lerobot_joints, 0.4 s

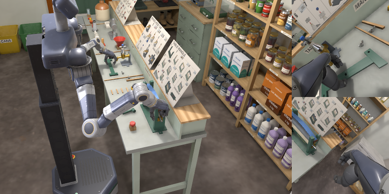R joints 82 54 -46 97 66 -95 -22, 430 -441 323, 0 0 -100, 97 26 0, 40, tips 15 20 124, 23 74 125, 6 75 125, -10 40 66, -21 39 59. L joints 87 42 -45 48 62 -62 -65, 375 623 47, 0 0 -100, -100 0 0, 44, tips 15 -17 124, 24 -77 125, 7 -76 125, -10 -40 66, -22 -40 59. Torso joints 695. Base. Camera 45 -1409 1243, 25 75 -61, 96 -29 2
{"right_j1.pos": 81.6, "right_j2.pos": 54.4, "right_j3.pos": -46.2, "right_j4.pos": 97.3, "right_j5.pos": 66.4, "right_j6.pos": -95.3, "right_j7.pos": -22.2, "right_grip.pos": 41, "right_thumb_x.pos": 15.1, "right_thumb_y.pos": 19.8, "right_thumb_z.pos": 124.3, "right_index_x.pos": 23.3, "right_index_y.pos": 74.3, "right_index_z.pos": 125.1, "right_middle_x.pos": 5.9, "right_middle_y.pos": 74.6, "right_middle_z.pos": 125.5, "right_ring_x.pos": -10.1, "right_ring_y.pos": 39.9, "right_ring_z.pos": 66.3, "right_little_x.pos": -21.1, "right_little_y.pos": 39.4, "right_little_z.pos": 59.4, "left_j1.pos": 86.6, "left_j2.pos": 41.6, "left_j3.pos": -45.4, "left_j4.pos": 48.1, "left_j5.pos": 62.2, "left_j6.pos": -61.6, "left_j7.pos": -65.1, "left_grip.pos": 46, "left_thumb_x.pos": 14.6, "left_thumb_y.pos": -17.3, "left_thumb_z.pos": 124.1, "left_index_x.pos": 23.9, "left_index_y.pos": -76.8, "left_index_z.pos": 125.1, "left_middle_x.pos": 6.6, "left_middle_y.pos": -76.3, "left_middle_z.pos": 124.9, "left_ring_x.pos": -9.8, "left_ring_y.pos": -40.0, "left_ring_z.pos": 65.7, "left_little_x.pos": -21.8, "left_little_y.pos": -39.6, "left_little_z.pos": 59.4, "t1.pos": 695.4, "forward.pos": 0.0, "left.pos": 0.0, "turn_left.pos": 0.0}

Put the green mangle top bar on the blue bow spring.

{"right_j1.pos": 81.6, "right_j2.pos": 54.4, "right_j3.pos": -46.2, "right_j4.pos": 97.3, "right_j5.pos": 66.4, "right_j6.pos": -95.3, "right_j7.pos": -22.2, "right_grip.pos": 41, "right_thumb_x.pos": 15.2, "right_thumb_y.pos": 19.6, "right_thumb_z.pos": 124.3, "right_index_x.pos": 23.4, "right_index_y.pos": 75.0, "right_index_z.pos": 125.1, "right_middle_x.pos": 5.9, "right_middle_y.pos": 74.7, "right_middle_z.pos": 125.4, "right_ring_x.pos": -10.1, "right_ring_y.pos": 39.9, "right_ring_z.pos": 65.9, "right_little_x.pos": -21.6, "right_little_y.pos": 39.4, "right_little_z.pos": 59.4, "left_j1.pos": 84.4, "left_j2.pos": 41.8, "left_j3.pos": -44.3, "left_j4.pos": 42.5, "left_j5.pos": 63.8, "left_j6.pos": -59.4, "left_j7.pos": -69.2, "left_grip.pos": 46, "left_thumb_x.pos": 14.5, "left_thumb_y.pos": -17.1, "left_thumb_z.pos": 124.1, "left_index_x.pos": 23.8, "left_index_y.pos": -76.9, "left_index_z.pos": 125.1, "left_middle_x.pos": 6.6, "left_middle_y.pos": -76.2, "left_middle_z.pos": 124.9, "left_ring_x.pos": -9.9, "left_ring_y.pos": -39.9, "left_ring_z.pos": 65.7, "left_little_x.pos": -21.7, "left_little_y.pos": -39.6, "left_little_z.pos": 59.5, "t1.pos": 695.4, "forward.pos": 0.0, "left.pos": 0.0, "turn_left.pos": 0.0}
